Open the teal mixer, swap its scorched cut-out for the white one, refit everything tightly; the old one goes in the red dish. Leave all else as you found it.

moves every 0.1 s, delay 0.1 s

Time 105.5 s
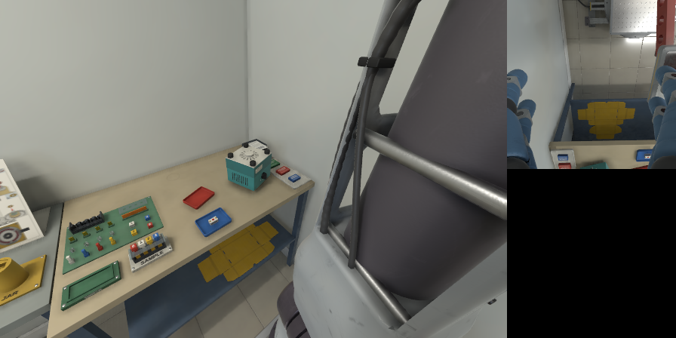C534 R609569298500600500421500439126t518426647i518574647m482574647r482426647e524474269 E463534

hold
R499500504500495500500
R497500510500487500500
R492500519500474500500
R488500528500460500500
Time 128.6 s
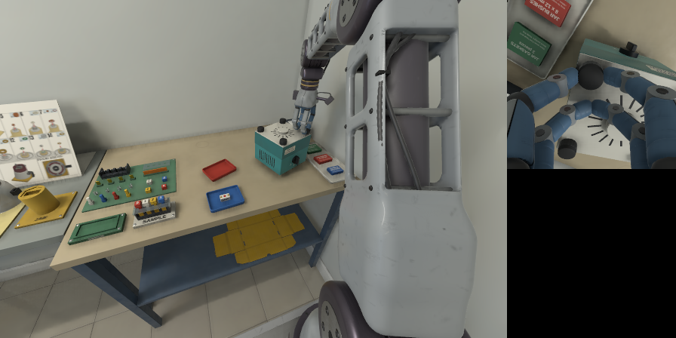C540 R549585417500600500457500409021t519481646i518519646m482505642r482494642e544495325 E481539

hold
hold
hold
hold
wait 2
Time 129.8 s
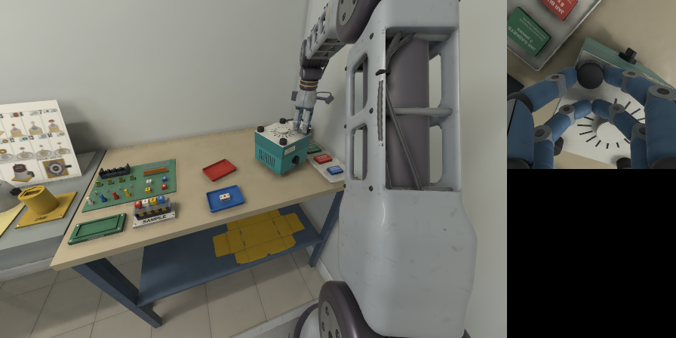C540 R549586417501600500454500411025t519479647i518520647m482507643r482493643e543495326 E481539

R506500506500554500500t500500499i500501500
R508500505500558500500t500496500i500504500m500505501r500495501
R509500503501559500500t500495500m500512503r500489503
R509500501501559500500i500502500m500513503r500487503
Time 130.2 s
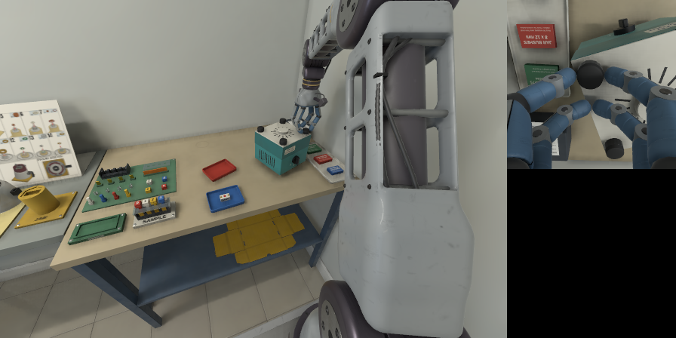C540 R552586419500600500405500470030t519476646i518522647m482510643r482490643e545497328 E481539

R509500499500560500500t499500500m500511503r500490503
R509500498500560500500t500502500r500493502
R508500496500559500500m500504501
R507500494500559500500
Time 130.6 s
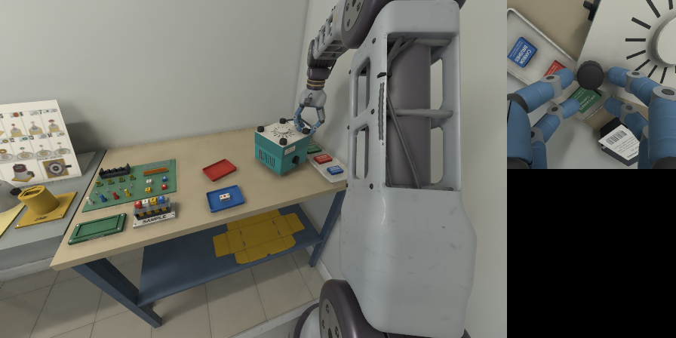C540 R555585418500600500417500555032t518475646i518524647m482522646r482478646e546497327 E481539

R506500492500559500500
R504500491500559500500
R501500491500559500500
R499500491500560500500
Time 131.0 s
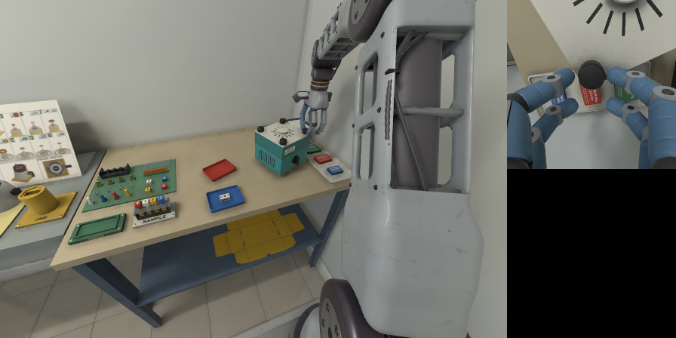C540 R558586415500600500489500599032t519476646i518524647m482524646r482477646e547495325 E481539

R497499491500560500500
R496500492500559500500
R494500493500559500500
R493500494500559500500
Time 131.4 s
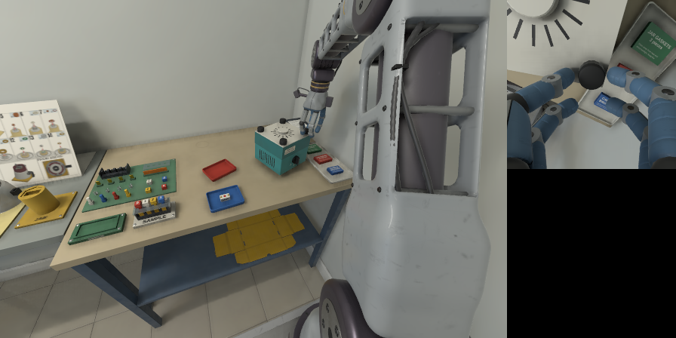C540 R556586411500600500570500572032t519476646i518524647m482524646r482477646e547493322 E481539

R492500496500559500500
R491500499500560500500
R491500500500560500500
R491500502500559500500
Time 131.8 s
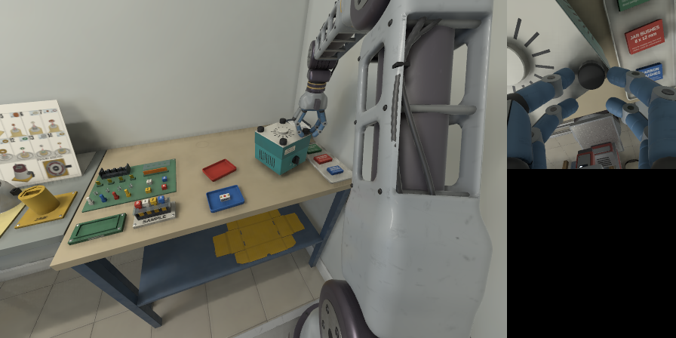C540 R553586410500600500600500491032t519476646i518524647m482524646r482477646e545491321 E481539

R491500504500559500500
R493501506500559500500
R495500507500558500500
R496500507500550500500
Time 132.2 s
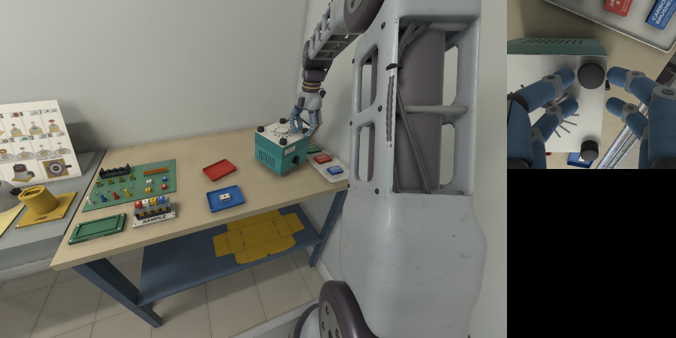C540 R549586412500600500557500418032t519476646i518524647m482524646r482477646e544492322 E481539

R497500505500538500500
R499500503500521500500
R500500501500508500500
hold
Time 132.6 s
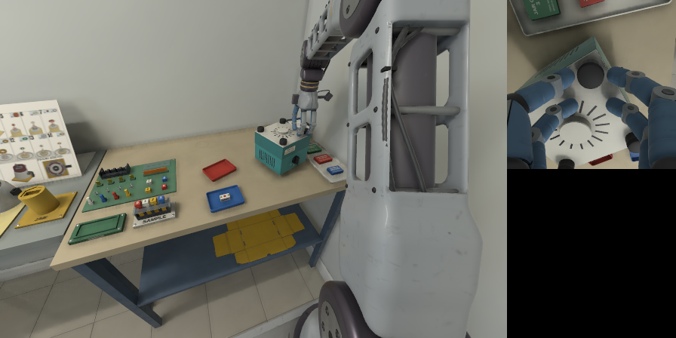C540 R548586414500600500514500401032t519476646i518524647m482524646r482477646e543493323 E481539

R500500500
R500500500500499500500t500501500i500498500m500499500r500501500
R500500500500498500500t500505500i500495500m500496500r500504500
R500500500500498500500t500508500i500495500m500492500
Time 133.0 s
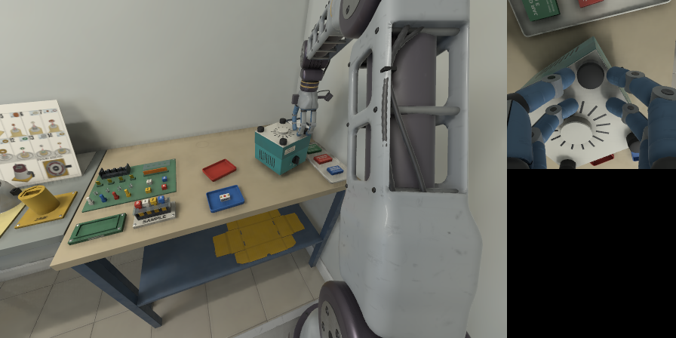C540 R548586414500600500514500401030t519476646i518523647m482523646r482477646e543493324 E481539

R500500500500498500500t500504500i500495500m500496500r500504500
R500500499500495500500t500499500i500499500m500496500r500504500
R501500497500484500500m500496500r500504500
R502500496500470500500t500502499i500498499m500499500r500501500
